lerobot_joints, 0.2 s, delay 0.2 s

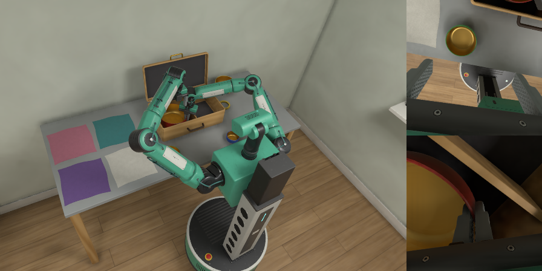R joints 116 7 -113 84 -62 73 -67, 592 57 878, 3 3 -100, -70 -71 -4, 4. L joints 156 40 -118 98 139 -103 51, 446 227 1175, 0 0 -100, 0 -100 0, 110. Torso joints 443. Base. Camera -589 790 2293, 53 -40 -75, -50 -86 11
{"right_j1.pos": 116.4, "right_j2.pos": 6.7, "right_j3.pos": -113.1, "right_j4.pos": 84.0, "right_j5.pos": -61.8, "right_j6.pos": 72.6, "right_j7.pos": -67.0, "right_grip.pos": 4, "left_j1.pos": 155.8, "left_j2.pos": 40.4, "left_j3.pos": -118.0, "left_j4.pos": 98.3, "left_j5.pos": 138.9, "left_j6.pos": -102.9, "left_j7.pos": 51.2, "left_grip.pos": 100, "t1.pos": 442.8, "forward.pos": 0.0, "left.pos": 0.0, "turn_left.pos": 0.0}

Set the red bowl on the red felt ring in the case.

{"right_j1.pos": 116.7, "right_j2.pos": 7.1, "right_j3.pos": -112.9, "right_j4.pos": 84.6, "right_j5.pos": -62.1, "right_j6.pos": 72.0, "right_j7.pos": -66.6, "right_grip.pos": 0, "left_j1.pos": 155.8, "left_j2.pos": 40.4, "left_j3.pos": -118.0, "left_j4.pos": 98.3, "left_j5.pos": 138.9, "left_j6.pos": -102.9, "left_j7.pos": 51.2, "left_grip.pos": 100, "t1.pos": 442.7, "forward.pos": 0.0, "left.pos": 0.0, "turn_left.pos": 0.0}
